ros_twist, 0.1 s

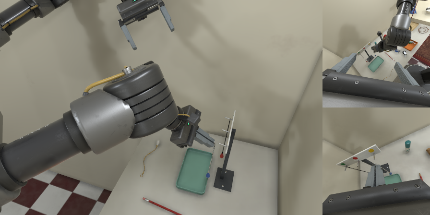R 676 -170 1054, 67 -36 -64, -66 -68 -32, 3. L 601 63 1308, 11 -78 -62, -93 14 -34, 110. Camera 330 -572 1616, 33 70 -64, 90 -43 0

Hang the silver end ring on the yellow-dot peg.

right_twist: {linear: {x: 0.023, y: -0.028, z: -0.006}, angular: {x: 0.00, y: 0.00, z: 0.00}}
right_gripper: {position: 0.000}
left_twist: {linear: {x: 0.000, y: 0.000, z: 0.000}, angular: {x: 0.00, y: 0.00, z: 0.00}}
left_gripper: {position: 0.110}
